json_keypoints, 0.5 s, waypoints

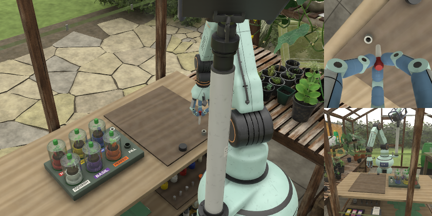R 340 -196 139, 0 0 -100, 95 30 0, 9, tips 0 -12 145, 12 6 146, -10 5 146. Base. Camera -423 753 1076, 58 -55 -60, -68 -73 1
{"arm": {"points": [340.3, -195.6, 258.9, 326.6, -200.4, 138.8, 354.3, -191.6, 138.9], "thumb": [0.0, -11.9, 145.4], "index": [12.3, 6.5, 145.7], "middle": [-10.5, 5.4, 145.6]}, "base": [0.0, 0.0, 0.000]}

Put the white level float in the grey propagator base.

{"arm": {"points": [444.8, -62.0, 290.8, 437.9, -69.2, 170.8, 451.0, -54.1, 170.8], "thumb": [0.0, -6.3, 142.5], "index": [2.7, 1.7, 141.0], "middle": [-1.9, 0.9, 140.8]}}
